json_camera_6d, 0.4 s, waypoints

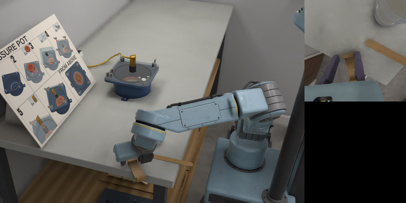R -41 164 1049, -19 54 82, 93 -18 33, 40. Camera 732, 3 -84 -55
{"arm": {"position": [-0.041, 0.164, 1.049], "rotation": [-0.323, -0.822, 0.469, 0.928, -0.176, 0.330], "gripper": 0.040}}

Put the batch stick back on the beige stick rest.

{"arm": {"position": [-0.041, 0.163, 1.048], "rotation": [-0.323, -0.822, 0.469, 0.928, -0.176, 0.330], "gripper": 0.000}}
